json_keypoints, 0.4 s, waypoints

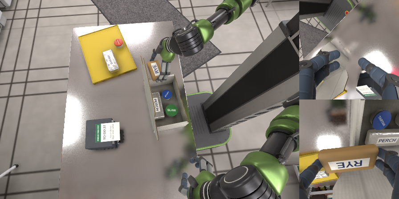R 369 -135 122, 37 13 -92, -12 99 9, 95, tips 0 -56 145, 12 56 147, -12 56 147. L 348 289 202, -5 -34 -94, 76 60 -25, 34, tips 0 26 145, 12 -25 146, -12 -25 146. Base. Camera 472 235 764, -7 -34 -94, -98 18 1
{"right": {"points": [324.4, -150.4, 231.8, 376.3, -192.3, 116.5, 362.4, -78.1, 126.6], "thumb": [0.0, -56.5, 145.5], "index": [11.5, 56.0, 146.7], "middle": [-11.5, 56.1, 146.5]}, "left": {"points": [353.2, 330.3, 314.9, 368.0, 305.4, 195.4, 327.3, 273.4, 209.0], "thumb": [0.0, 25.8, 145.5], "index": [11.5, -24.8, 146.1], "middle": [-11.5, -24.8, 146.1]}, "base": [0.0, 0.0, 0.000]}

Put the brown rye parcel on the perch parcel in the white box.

{"right": {"points": [329.7, -15.1, 227.6, 380.5, -47.0, 112.1, 378.8, 52.7, 127.9], "thumb": [0.0, -46.4, 146.5], "index": [11.5, 48.2, 147.6], "middle": [-11.5, 47.3, 147.5]}, "left": {"points": [353.8, 331.5, 314.3, 368.9, 306.7, 194.7, 327.7, 274.3, 208.6], "thumb": [0.0, 26.2, 145.6], "index": [11.5, -25.3, 146.2], "middle": [-11.5, -25.2, 146.2]}, "base": [0.0, 0.1, 0.000]}
